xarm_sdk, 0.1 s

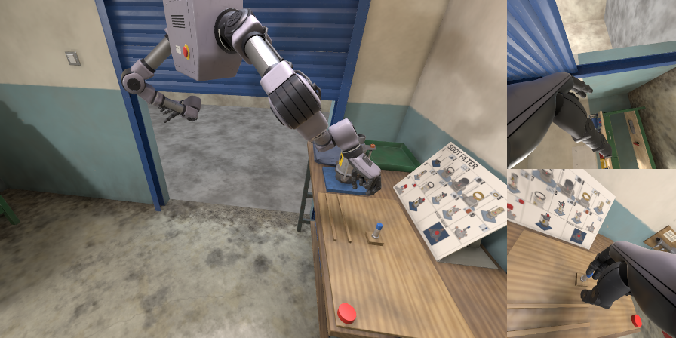R 298 -588 1041, 0 -1 -100, 40 -92 1, 29, tips 15 25 124, 22 69 125, 5 69 126, -11 40 66, -27 38 59. L -87 463 1054, -83 26 -49, -21 -97 -16, 96, tips 15 12 123, 26 -105 124, 5 -106 125, -16 -106 122, -40 -102 103. Base. Camera -399 -910 1543, 48 69 -54, 83 -56 1
right.set_servo_cartesian([297.6, -588.0, 1040.8, 179.7, 0.0, 23.7])
right.set_gripper_position(261)
right.move_thumb(14.9, 24.7, 124.2)
right.move_index(22.4, 69.1, 125.5)
right.move_middle(5.0, 69.2, 125.6)
right.move_ring(-11.3, 40.0, 65.7)
right.move_little(-27.0, 37.6, 59.3)
left.set_servo_cartesian([-86.9, 462.9, 1053.9, -162.3, 59.0, 3.2])
left.set_gripper_position(850)
left.move_thumb(15.0, 12.0, 123.1)
left.move_index(25.9, -105.4, 124.4)
left.move_middle(5.0, -106.2, 125.3)
left.move_ring(-16.1, -106.4, 121.7)
left.move_little(-39.7, -102.0, 103.2)
base.move(0.0, 0.0, 0.0)

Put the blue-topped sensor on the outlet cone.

right.set_servo_cartesian([290.4, -651.2, 1013.7, 180.1, -0.4, 23.2])
right.set_gripper_position(260)
right.move_thumb(14.7, 25.5, 124.2)
right.move_index(22.7, 68.7, 125.4)
right.move_middle(5.0, 68.4, 125.5)
right.move_ring(-11.5, 40.2, 65.7)
right.move_little(-27.1, 37.7, 59.1)
left.set_servo_cartesian([-86.8, 463.5, 1054.2, -162.0, 59.0, 3.3])
base.move(-0.2, 0.0, 0.0)
